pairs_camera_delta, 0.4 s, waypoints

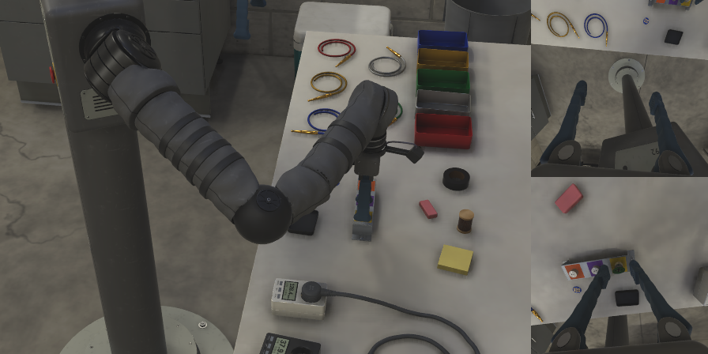R 201 59 1778, 1 77 64, -15 63 -76, 40. L -32 -335 1813, 1 77 64, -23 62 -75, 124. Camera 1250, -1 -77 -64

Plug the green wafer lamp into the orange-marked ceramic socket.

R: position x=+0 y=+0 z=+0 rotation rx=-0.1 ry=+0.3 rz=-0.4 grip=-40 | L: position x=+0 y=+0 z=+0
